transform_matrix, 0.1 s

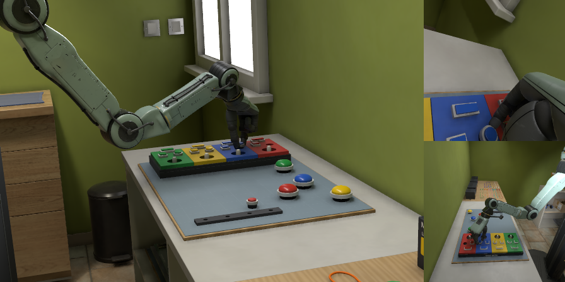R 585 422 71, 0 0 -100, 43 90 0, 13, tips 21 33 148, 21 77 150, 8 54 76, -13 51 67. Base. Camera 678 -1611 572, -9 97 -24, 100 8 -5
matrix: -0.901 0.433 0.001 0.585 0.433 0.901 0.000 0.422 -0.001 0.000 -1.000 0.071; gripper: 0.013; thumb: 0.021 0.033 0.148; index: 0.021 0.077 0.150; middle: 0.008 0.054 0.076; ring: -0.013 0.051 0.067
base: 0.000 0.000 0.000

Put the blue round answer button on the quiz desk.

matrix: -0.901 0.433 0.001 0.585 0.433 0.901 -0.001 0.422 -0.001 0.000 -1.000 0.071; gripper: 0.014; index: 0.021 0.078 0.150; ring: -0.013 0.051 0.068
